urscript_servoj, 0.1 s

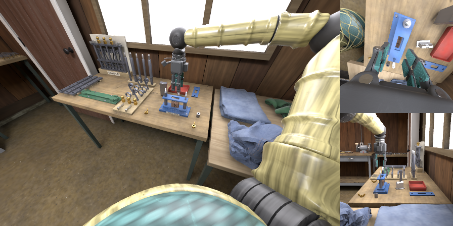R joints 142 51 48 111 -61 -83 -4, 657 -285 190, -1 0 -100, 76 -65 0, 44. Torso joints 459. Base. Head -21 42. Camera 128 -31 514, 69 -27 -67, -37 -93 0
servoj([2.4804, 0.8837, 0.8406, 1.9305, -1.0565, -1.4459, -0.0619])
rq_move(155)
set_torso([0.459])
set_base([0.000, 0.000, 0.0000])
set_head([-0.3746, 0.7387])

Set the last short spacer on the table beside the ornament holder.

servoj([2.4164, 0.8000, 0.8602, 1.8675, -1.0469, -1.3933, -0.0534])
set_base([0.000, 0.000, 0.0002])
